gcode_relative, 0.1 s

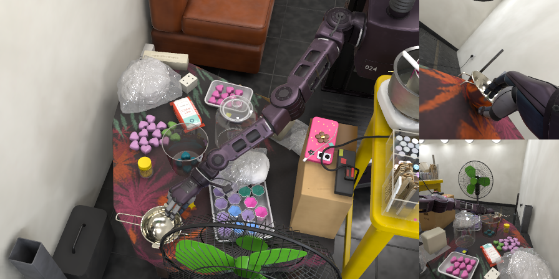R 682 -532 429, 36 -30 -88, 72 -51 47, 25, tips 12 20 105, 19 58 106, 5 58 105, -9 34 52, -18 33 47. Camera 1277 -303 1719, -56 -12 -82, -22 98 0

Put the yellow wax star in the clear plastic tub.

G91 G1 X0.2 Y0.1 Z4.7 A0.0 B0.0 C0.0 S25.3
M100 (middle) 1.1 -0.9 -0.2
